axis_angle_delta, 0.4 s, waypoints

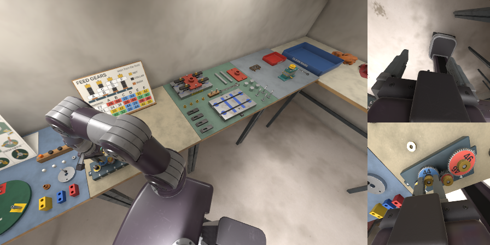R 476 -213 81, 0 0 -100, -87 -50 0, 22. L 357 284 237, 0 0 -100, 0 -100 0, 94. Base. Head -72 54. Camera -34 -69 827, 17 -55 -81, -95 -30 0

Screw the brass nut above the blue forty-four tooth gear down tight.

right position: 0.0 0.0 0.2; rotation: 0.00 0.00 -1.00 55.6; gripper: 0.0
left position: 0.0 0.0 0.0
base: 0.0 0.0 0.0
